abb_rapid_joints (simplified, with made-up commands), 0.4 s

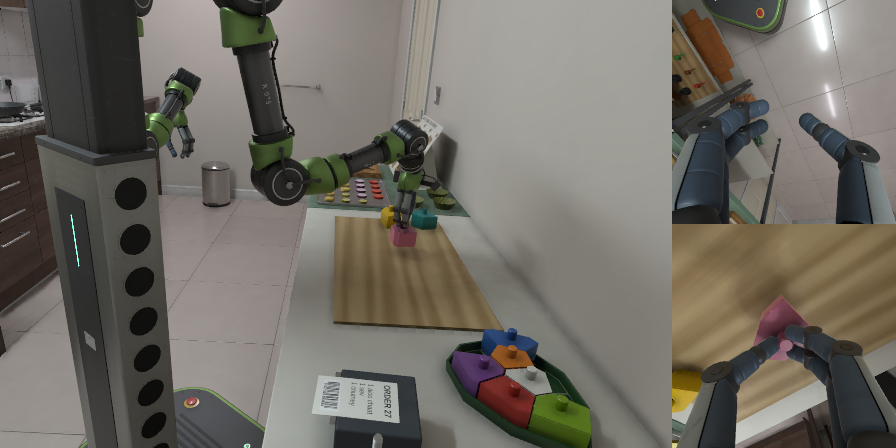R joints 24 5 104 19 -80 148, 502 -374 943, -10 -1 -99, -98 -17 10, 5, tips 0 -13 145, 12 10 146, -12 9 146. L joints 28 -6 128 -34 -107 -122, 348 414 1012, 2 -10 -99, -18 98 -10, 31, tips 0 25 146, 12 -24 146, -12 -24 146. Torso joints 725. Base. Camera -536 -914 1353, 75 56 -35, 61 -79 6
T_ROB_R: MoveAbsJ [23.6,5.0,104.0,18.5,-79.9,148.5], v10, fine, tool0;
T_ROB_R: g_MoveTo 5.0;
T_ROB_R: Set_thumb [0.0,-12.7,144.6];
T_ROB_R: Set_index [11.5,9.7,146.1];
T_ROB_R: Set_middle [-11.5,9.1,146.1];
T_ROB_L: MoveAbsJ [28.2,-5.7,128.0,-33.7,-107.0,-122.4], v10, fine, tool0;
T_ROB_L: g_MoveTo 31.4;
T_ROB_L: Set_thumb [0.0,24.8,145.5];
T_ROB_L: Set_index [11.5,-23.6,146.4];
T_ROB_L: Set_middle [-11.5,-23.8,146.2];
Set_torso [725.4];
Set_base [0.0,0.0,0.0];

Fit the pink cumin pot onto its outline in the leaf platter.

T_ROB_R: MoveAbsJ [40.1,7.2,110.2,25.1,-92.9,139.4], v300, fine, tool0;
T_ROB_R: g_MoveTo 0.0;
T_ROB_R: Set_thumb [0.0,-4.7,141.4];
T_ROB_R: Set_index [11.5,3.9,144.1];
T_ROB_R: Set_middle [-11.5,2.3,143.3];
T_ROB_L: g_MoveTo 31.2;
T_ROB_L: Set_thumb [0.0,25.5,145.3];
T_ROB_L: Set_index [11.5,-23.9,146.4];
T_ROB_L: Set_middle [-11.5,-23.6,146.1];
